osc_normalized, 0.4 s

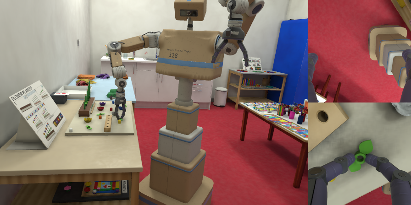R 353 -298 33, 0 0 -100, -100 -1 0, 14, tips 0 -15 146, 0 16 147. L 417 381 474, 0 0 -100, 0 -100 0, 126, tips 0 75 146, 0 -74 147. Base. Camera 1490 641 562, -83 -49 -27, -53 85 5

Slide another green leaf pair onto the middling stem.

[0.003, -0.014, 0.022, 0.000, 0.000, 0.000, 1.00, 0.000, 0.009, -0.004, 0.000, -0.008, -0.004, 0.000, 0.000, 0.000, 0.000, 0.000, 0.000, -1.00, 0.000, 0.000, 0.000, 0.000, 0.000, 0.000, 0.000, 0.000, 0.000]
